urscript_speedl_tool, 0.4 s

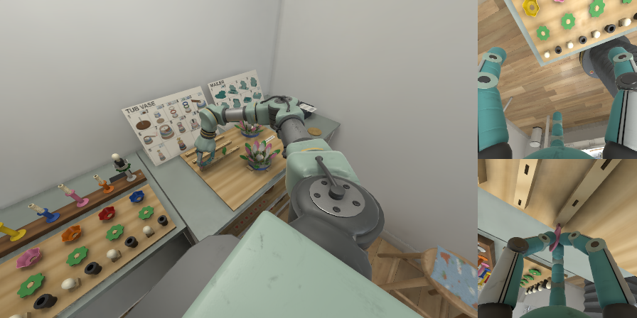R -174 546 525, -28 95 -16, 67 8 -73, 5, tips 0 -11 147, 8 6 145, -9 6 145. L -620 273 -7, 0 100 0, 63 0 78, 142, tips 0 82 147, 71 -41 147, -71 -41 147. Base. Head -51 45. Camera 613, 0 70 71, 100 0 0

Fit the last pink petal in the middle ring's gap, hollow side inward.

speedl(in_tool([-0.011, 0.008, -0.056, 0.01, 0.01, -0.01]), a=5) # right
rq_move(255) # right
set_thumb([0.000, 0.009, -0.006]) # right
set_index([-0.005, -0.006, -0.002]) # right
set_middle([0.005, -0.004, -0.004]) # right
speedl(in_tool([0.000, 0.000, 0.000, 0.00, 0.00, 0.00]), a=5) # left
rq_move(0) # left
set_thumb([0.000, 0.000, 0.000]) # left
set_index([0.000, 0.000, 0.000]) # left
set_middle([0.000, 0.000, 0.000]) # left
set_base([0.000, 0.000, 0.000])
set_head([0.00, 0.00])
